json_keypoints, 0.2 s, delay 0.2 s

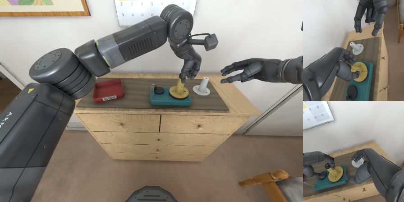R 492 -278 197, 36 67 -65, 88 -47 0, 56, tips 15 11 124, 24 82 125, 6 82 125, -10 40 66, -21 39 60. L 529 -152 164, 0 0 -100, -61 79 0, 36, tips 15 -21 124, 21 -72 125, 4 -72 125, -12 -76 122, -28 -75 109. Base. Camera 143 -2 397, 72 1 -69, 1 -100 0
{"right": {"points": [448.9, -358.9, 275.0, 458.3, -260.4, 197.2, 525.4, -295.8, 197.5], "thumb": [15.1, 11.2, 124.4], "index": [23.5, 82.0, 125.4], "middle": [6.1, 82.2, 125.3], "ring": [-9.6, 40.1, 66.3], "little": [-20.8, 39.4, 59.8]}, "left": {"points": [528.9, -151.4, 283.8, 512.2, -129.5, 163.7, 546.5, -173.9, 163.9], "thumb": [15.1, -21.2, 124.1], "index": [21.0, -72.4, 125.4], "middle": [4.1, -72.2, 125.3], "ring": [-11.6, -75.7, 122.0], "little": [-27.6, -74.8, 109.4]}, "base": [0.0, 0.0, 0.000]}

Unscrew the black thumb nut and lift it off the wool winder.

{"right": {"points": [450.5, -357.2, 274.5, 459.7, -258.8, 196.6, 527.0, -294.3, 196.9], "thumb": [15.2, 11.1, 124.4], "index": [23.6, 82.2, 125.4], "middle": [6.0, 82.4, 125.4], "ring": [-9.7, 40.8, 66.3], "little": [-20.6, 39.4, 59.8]}, "left": {"points": [576.8, -123.0, 283.1, 559.6, -100.8, 163.1, 594.3, -145.1, 163.1], "thumb": [15.2, -20.3, 124.5], "index": [20.9, -72.2, 125.6], "middle": [4.1, -72.5, 125.4], "ring": [-12.5, -73.1, 121.7], "little": [-27.5, -75.1, 109.4]}, "base": [0.0, -0.2, 0.001]}
